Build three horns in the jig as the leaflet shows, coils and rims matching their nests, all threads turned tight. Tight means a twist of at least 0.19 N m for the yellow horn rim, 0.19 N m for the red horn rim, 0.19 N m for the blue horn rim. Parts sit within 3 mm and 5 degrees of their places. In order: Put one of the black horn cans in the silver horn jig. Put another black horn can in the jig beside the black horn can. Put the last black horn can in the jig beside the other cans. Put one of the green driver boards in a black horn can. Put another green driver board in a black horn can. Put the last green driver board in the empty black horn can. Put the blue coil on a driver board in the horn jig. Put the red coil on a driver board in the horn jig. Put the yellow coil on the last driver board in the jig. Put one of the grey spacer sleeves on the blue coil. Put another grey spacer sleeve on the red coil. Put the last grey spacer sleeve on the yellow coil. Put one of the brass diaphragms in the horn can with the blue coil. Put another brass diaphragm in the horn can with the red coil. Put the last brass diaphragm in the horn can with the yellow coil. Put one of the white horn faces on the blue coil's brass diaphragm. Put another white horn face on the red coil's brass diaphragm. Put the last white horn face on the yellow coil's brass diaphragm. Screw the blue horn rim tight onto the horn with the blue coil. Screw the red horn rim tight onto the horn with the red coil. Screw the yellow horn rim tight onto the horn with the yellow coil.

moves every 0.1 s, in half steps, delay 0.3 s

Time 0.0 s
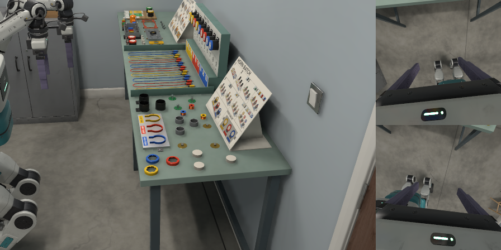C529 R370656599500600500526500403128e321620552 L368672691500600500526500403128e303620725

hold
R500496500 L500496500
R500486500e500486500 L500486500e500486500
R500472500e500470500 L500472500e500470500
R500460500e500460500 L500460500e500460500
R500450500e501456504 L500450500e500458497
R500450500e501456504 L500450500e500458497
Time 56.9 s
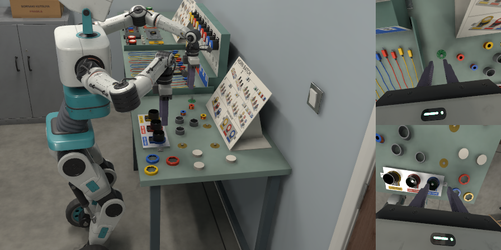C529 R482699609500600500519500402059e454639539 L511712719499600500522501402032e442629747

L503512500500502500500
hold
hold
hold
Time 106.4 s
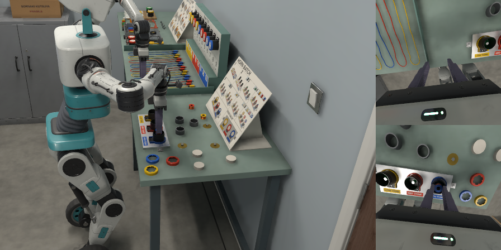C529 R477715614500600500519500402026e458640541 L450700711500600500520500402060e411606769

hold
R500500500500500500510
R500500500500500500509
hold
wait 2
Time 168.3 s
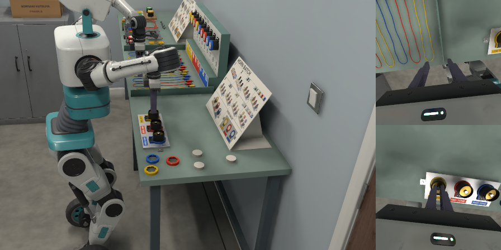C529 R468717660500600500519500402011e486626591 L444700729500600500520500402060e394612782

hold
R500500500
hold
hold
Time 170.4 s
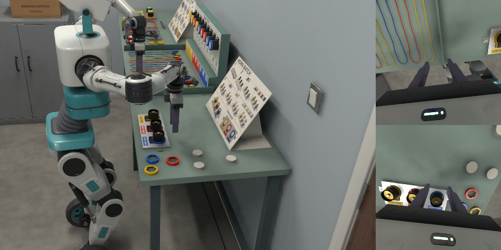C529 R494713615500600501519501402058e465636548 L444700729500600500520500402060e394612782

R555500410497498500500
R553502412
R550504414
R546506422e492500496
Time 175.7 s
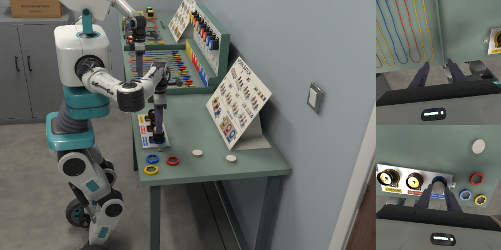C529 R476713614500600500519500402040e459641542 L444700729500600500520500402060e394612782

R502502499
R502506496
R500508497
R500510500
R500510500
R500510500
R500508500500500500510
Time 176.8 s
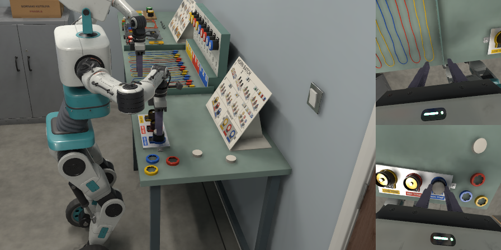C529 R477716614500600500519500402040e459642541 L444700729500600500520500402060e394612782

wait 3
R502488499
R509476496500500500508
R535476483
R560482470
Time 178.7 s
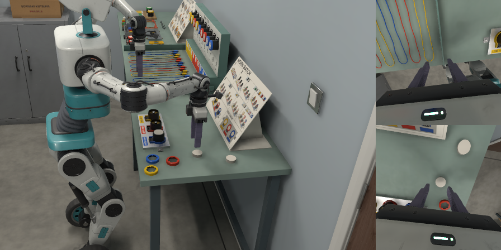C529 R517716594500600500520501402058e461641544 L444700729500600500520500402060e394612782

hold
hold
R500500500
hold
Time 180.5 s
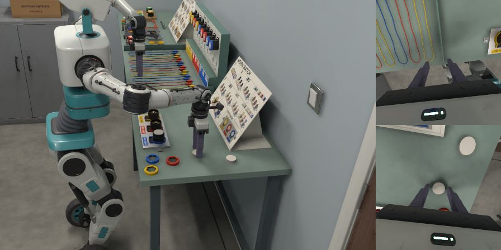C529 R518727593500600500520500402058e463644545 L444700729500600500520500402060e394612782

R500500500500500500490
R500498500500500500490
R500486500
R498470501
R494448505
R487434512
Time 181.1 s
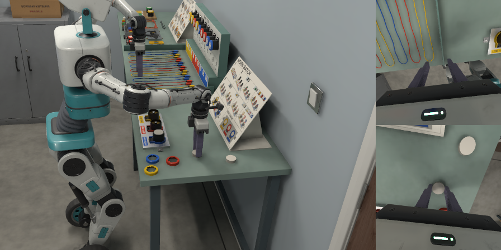C529 R518727593500600500520500402040e463644545 L444700729500600500520500402060e394612782

R467438533e493478498
R444456552
R433478564
R428494567
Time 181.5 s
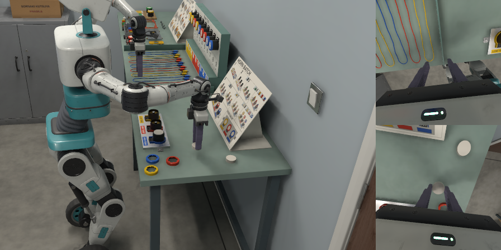C529 R517717595500600500520500402040e462642544 L444700729500600500520500402060e394612782

R425500570
R426500571
R426500571e525480526
R425502570e529474535
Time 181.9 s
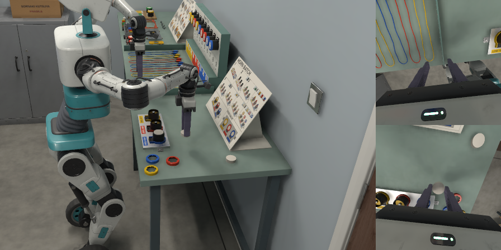C529 R503710607501600499520499402040e462639545 L444700729500600500520500402060e394612782

R430500566
R438500560
R448502550
R457504540
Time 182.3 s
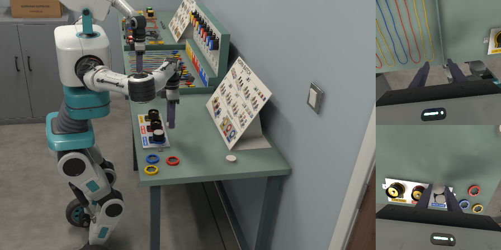C529 R487711623501600499520499402040e468635551 L444700729500600500520500402060e394612782

R469506531
R479508521
R488508511
R496508505
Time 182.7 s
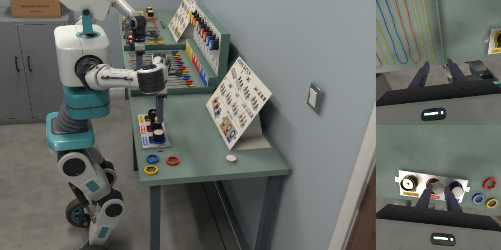C529 R475711634500600499519499402040e475631560 L444700729500600500520500402060e394612782

hold
hold
hold
hold
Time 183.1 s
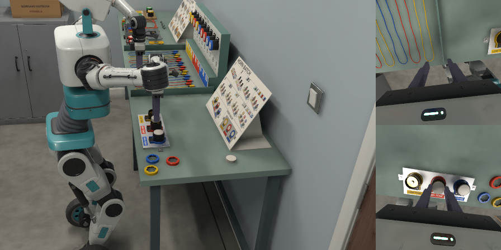C529 R472713637500600500520500402040e477631564 L444700729500600500520500402060e394612782

hold
R499502498
R500506497
R500510497
R502510499
R500510500
R500510500
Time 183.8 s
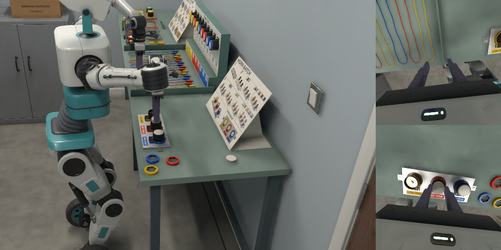C529 R472714637500600500520500402040e477632563 L444700729500600500520500402060e394612782

R500508500500502500510
hold
hold
hold
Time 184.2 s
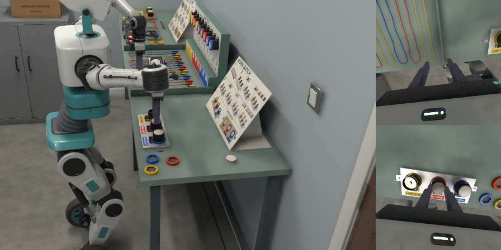C529 R472716636500600500519500402040e477633563 L444700729500600500520500402060e394612782

hold
hold
hold
hold
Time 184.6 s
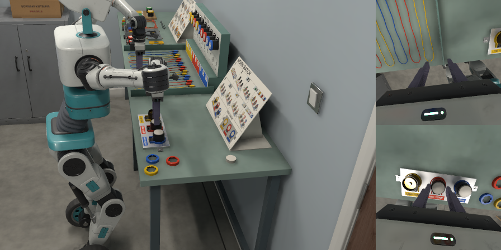C529 R472716637500600500519500402050e477633564 L444700729500600500520500402060e394612782

R502488499
R510476493500498500508e490486493
R534476479500496500500
R561484461500494500500
R577492449500492500500
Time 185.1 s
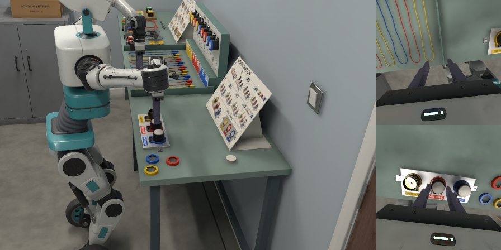C529 R473714636500600500519500402050e477633563 L444700729500600500520500402060e394612782

R586498445500492500500
R589500445500492500500
R590500444499492498500
R590500444499492498500e490506487
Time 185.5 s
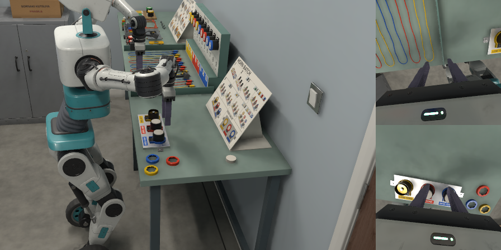C529 R486711628500600500524500403058e472634556 L444700729500600500520500402060e394612782

R588502443499492498500e496502495
R589502445499490498500e501500502
R590500444499490498500
R590498444499492498500
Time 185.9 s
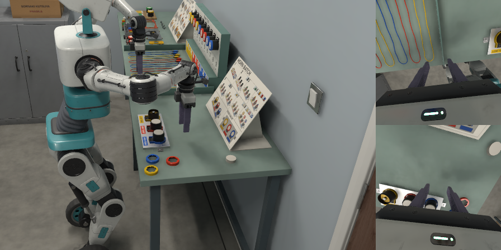C529 R506711615499600501529501404058e468637551 L444700729500600500520500402060e394612782

R589500445499492498500
R589502445499492498500
R590502447498492497500
R587502449499492496500
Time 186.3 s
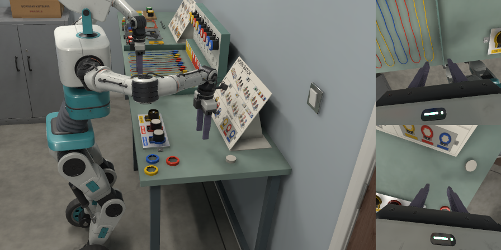C529 R525711603499600500536501407058e470638552 L444700729500600500520500402060e394612782

R579508452500492497500e531504541
R564520462499494498500e529508541
R546530475499494498500e524514535
R530532487
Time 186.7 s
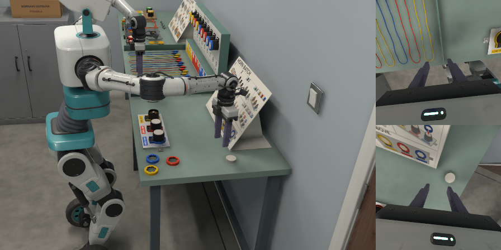C529 R544712591499600501541501409058e475639559 L444700729500600500520500402060e394612782

R515530494
R506522498
R503512500
R501504502499500498500
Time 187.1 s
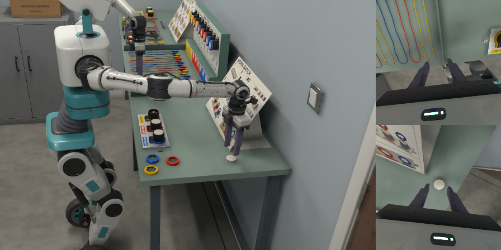C529 R553718586499600501544501410058e481642566 L444700729500600500520500402060e394612782

hold
hold
hold
hold
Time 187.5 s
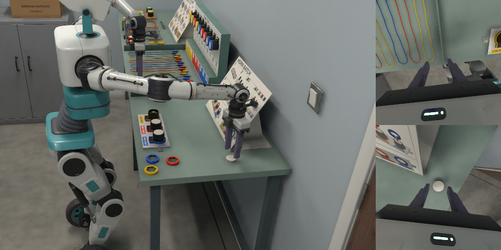C529 R553721586500600500544500410058e481643567 L444700729500600500520500402060e394612782

R498512501
R497522500
R497526500
R497524500
R500518500
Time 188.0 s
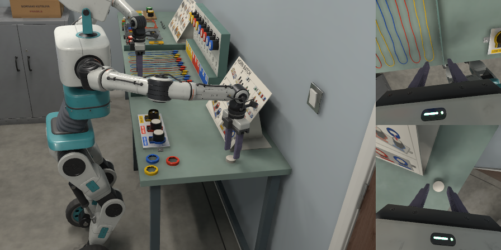C529 R553722586500600500544500410058e481643567 L444700729500600500520500402060e394612782

R502512499
hold
hold
R498498501500500500460
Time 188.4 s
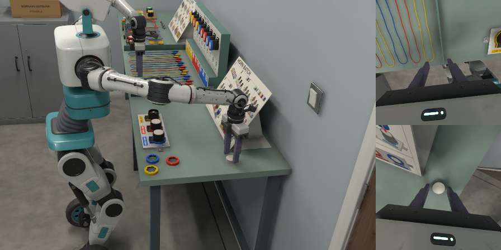C529 R553727586500600500544500410058e481646566 L444700729500600500520500402060e394612782

R498500501500500500460
R500500500500500500460
hold
hold
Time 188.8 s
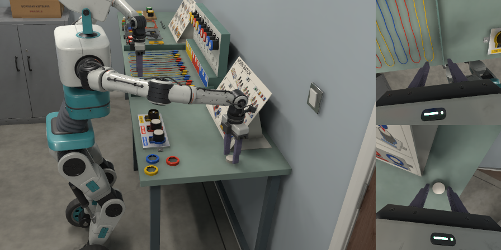C529 R553727586500600500544500410058e481646567 L444700729500600500520500402060e394612782

R500500500500500500460
R500498500
R500486500
R500468500
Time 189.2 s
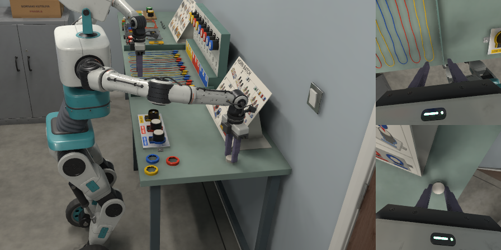C529 R553727586500600500544500410040e481646567 L444700729500600500520500402060e394612782

R495444504
R485426514500502500500e489462488
R463434533500504500500
R442452552500504500500
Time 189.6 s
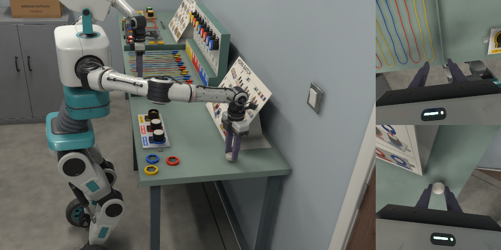C529 R553722586500600500544500410040e481645566 L444700729500600500520500402060e394612782

R427476563500506503500
R421492568500508503500
R419500569501508502500e484494479
R419502572501506502500e488490487
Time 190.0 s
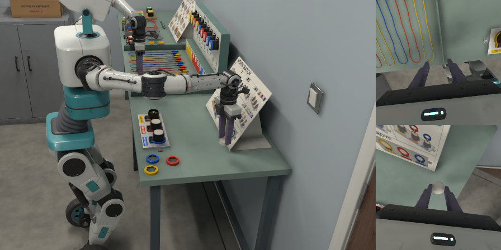C529 R543709594501600500542499409040e476638561 L444700729500600500520500402060e394612782

R419502572501506502500e495490496
R419502572501508502500e500492503
R419500572502508503500e504490509
R419502572502508503500
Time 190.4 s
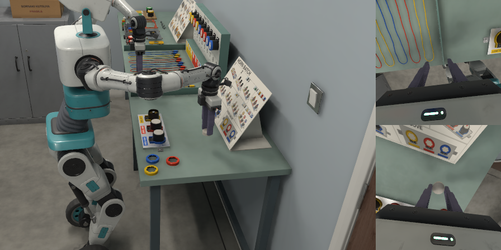C529 R526709609501600499537499407040e473636556 L444700729500600500520500402060e394612782

R419500572501508502500
R419500572501506502500
R420500571501506502500
R420502571501508502500e521478544
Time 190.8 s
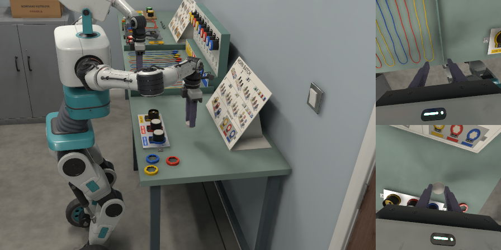C529 R508709625501600499531499405040e473634558 L444700729500600500520500402060e394612782

R420502571501508502500
R420500571501506502500
R424500568501506502500
R429500562501508502500
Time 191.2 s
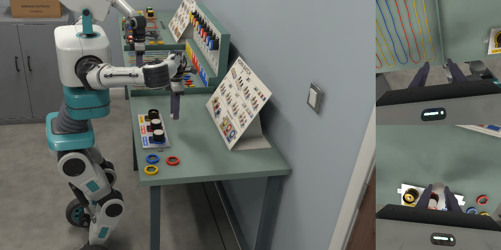C529 R491710640501600499526499403040e478630566 L444700729500600500520500402060e394612782

R438502554501506502500e514480562
R450504543501504502500
R465510529
R479514519500502500500
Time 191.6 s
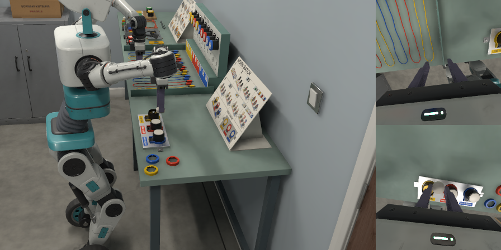C529 R474710654500600499521499402040e483626580 L444700729500600500520500402060e394612782

R490514510
R496510505
hold
R500502500
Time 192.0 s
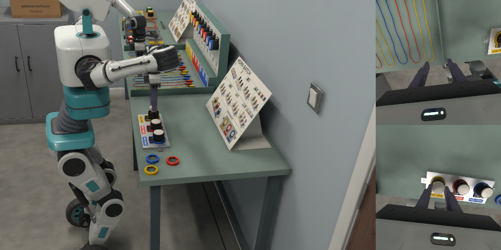C529 R468712660500600499519499402040e485624590 L444700729500600500520500402060e394612782

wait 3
R502502499
R500506497
R500508497
R502510499
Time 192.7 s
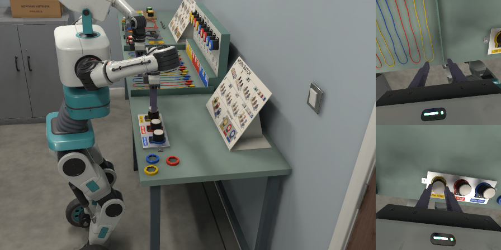C529 R467713661500600499519499402040e485625591 L444700729500600500520500402060e394612782

R500510500
R500510500502500499500
R500508500503500500510
hold
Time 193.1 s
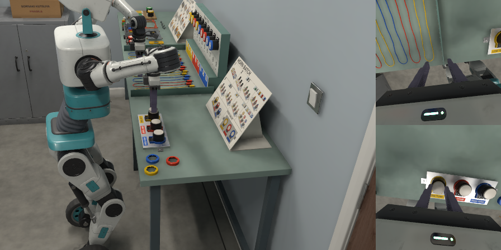C529 R467715660500600499519499402040e486626591 L444700729500600500520500402060e394612782

R500502500500500500500
R500500500
hold
hold
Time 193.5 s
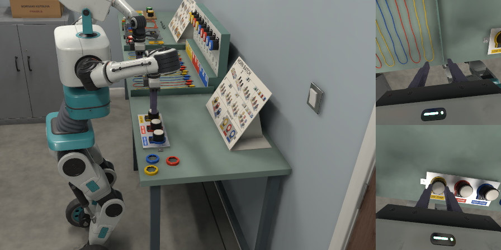C529 R467716660500600501519501402040e486627590 L444700729500600500520500402060e394612782

hold
hold
R500488497500498500500
R503476490500492500517
R507476462500470500500
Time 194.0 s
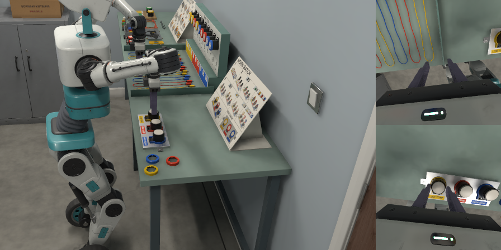C529 R467716660500600500519500402050e486627591 L444700729500600500520500402060e394612782

R512484433500444500500
R515492414500426500500e471516402
R516500402498418501500e460524395
R515502398497414500500e449532390
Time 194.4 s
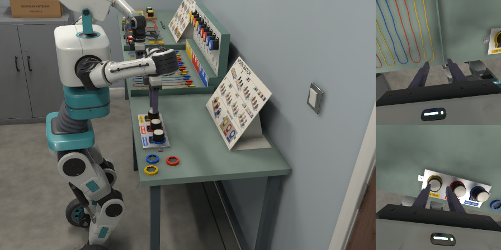C529 R468712655500600500535500406050e484626585 L444700730500600500520500402060e394612782

R514500396499414498500e435540388
R514500396499414498500e424538397
R513500398497412500500
R511500399497412500500
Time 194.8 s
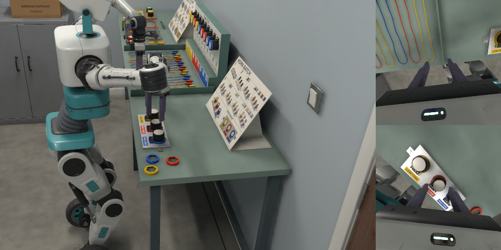C529 R472712633500600501582500443067e476631562 L444700729500600500520500402060e394612782

R507500397497410500500
R503500395497410500500
R501500396497410500500
R496502402497414500500
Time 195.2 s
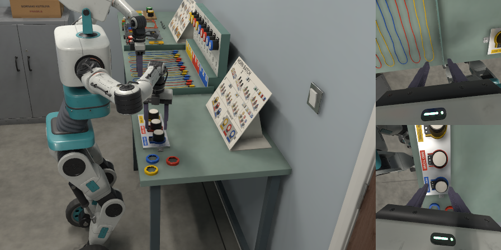C529 R474712611500600501600500505067e457642540 L444700729500600500520500402060e394612782

R495506411497422500500e409552476
R495520431497440500500e430542488
R498534454499460498500
R499536476497478500500
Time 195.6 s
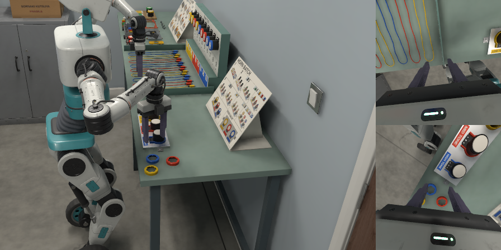C529 R474712590500600501576500565067e434655529 L444700729500600500520500402060e394612782

R502530489498490501500
R500520497
R502512499
hold
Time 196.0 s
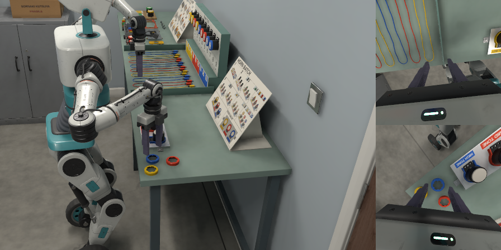C529 R473718581500600500556500583067e422661527 L444700729500600500520500402060e394612782

hold
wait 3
R498514501
R498526501
R500532500
